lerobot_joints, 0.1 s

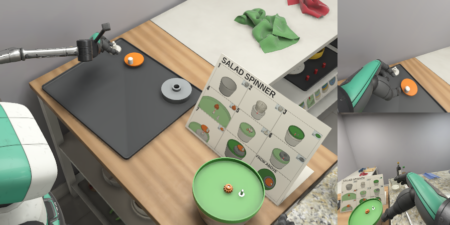R joints 21 62 26 119 -94 65 -136, 481 -305 1242, 38 69 -62, 92 -20 34, 96, tips 15 -12 123, 21 106 124, 4 106 125, -13 107 122, -28 104 102. L joints 57 95 -62 102 35 -60 137, 501 624 1008, 67 8 -74, 8 -100 -4, 20, tips 15 -22 124, 15 -71 126, 7 -44 74, -10 -40 66, -21 -39 60. Torso joints 270. Base. Camera 149 -546 2035, 30 58 -76, 90 -44 1
{"right_j1.pos": 20.8, "right_j2.pos": 61.6, "right_j3.pos": 25.6, "right_j4.pos": 118.9, "right_j5.pos": -94.2, "right_j6.pos": 65.4, "right_j7.pos": -136.1, "right_grip.pos": 100, "right_thumb_x.pos": 14.9, "right_thumb_y.pos": -12.0, "right_thumb_z.pos": 123.1, "right_index_x.pos": 21.1, "right_index_y.pos": 105.6, "right_index_z.pos": 124.2, "right_middle_x.pos": 3.9, "right_middle_y.pos": 106.3, "right_middle_z.pos": 125.3, "right_ring_x.pos": -12.5, "right_ring_y.pos": 106.7, "right_ring_z.pos": 121.6, "right_little_x.pos": -28.1, "right_little_y.pos": 104.4, "right_little_z.pos": 102.2, "left_j1.pos": 57.3, "left_j2.pos": 95.4, "left_j3.pos": -62.5, "left_j4.pos": 101.7, "left_j5.pos": 35.1, "left_j6.pos": -59.9, "left_j7.pos": 137.1, "left_grip.pos": 21, "left_thumb_x.pos": 15.2, "left_thumb_y.pos": -22.2, "left_thumb_z.pos": 124.5, "left_index_x.pos": 15.2, "left_index_y.pos": -71.4, "left_index_z.pos": 125.9, "left_middle_x.pos": 6.5, "left_middle_y.pos": -43.5, "left_middle_z.pos": 73.6, "left_ring_x.pos": -10.2, "left_ring_y.pos": -40.3, "left_ring_z.pos": 66.1, "left_little_x.pos": -21.4, "left_little_y.pos": -39.0, "left_little_z.pos": 59.6, "t1.pos": 269.9, "forward.pos": 0.0, "left.pos": 0.0, "turn_left.pos": 0.0}

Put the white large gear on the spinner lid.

{"right_j1.pos": 20.8, "right_j2.pos": 61.6, "right_j3.pos": 25.6, "right_j4.pos": 118.9, "right_j5.pos": -94.2, "right_j6.pos": 65.4, "right_j7.pos": -136.1, "right_grip.pos": 100, "right_thumb_x.pos": 14.9, "right_thumb_y.pos": -12.0, "right_thumb_z.pos": 123.1, "right_index_x.pos": 21.1, "right_index_y.pos": 105.6, "right_index_z.pos": 124.3, "right_middle_x.pos": 3.9, "right_middle_y.pos": 106.3, "right_middle_z.pos": 125.3, "right_ring_x.pos": -12.6, "right_ring_y.pos": 106.7, "right_ring_z.pos": 121.6, "right_little_x.pos": -28.1, "right_little_y.pos": 104.3, "right_little_z.pos": 102.2, "left_j1.pos": 56.5, "left_j2.pos": 93.4, "left_j3.pos": -62.2, "left_j4.pos": 92.6, "left_j5.pos": 35.2, "left_j6.pos": -57.7, "left_j7.pos": 136.0, "left_grip.pos": 21, "left_thumb_x.pos": 15.0, "left_thumb_y.pos": -22.4, "left_thumb_z.pos": 124.5, "left_index_x.pos": 15.6, "left_index_y.pos": -70.6, "left_index_z.pos": 125.9, "left_middle_x.pos": 6.5, "left_middle_y.pos": -43.6, "left_middle_z.pos": 73.8, "left_ring_x.pos": -10.2, "left_ring_y.pos": -40.3, "left_ring_z.pos": 66.2, "left_little_x.pos": -21.2, "left_little_y.pos": -39.0, "left_little_z.pos": 59.6, "t1.pos": 269.9, "forward.pos": 0.0, "left.pos": 0.0, "turn_left.pos": 0.0}
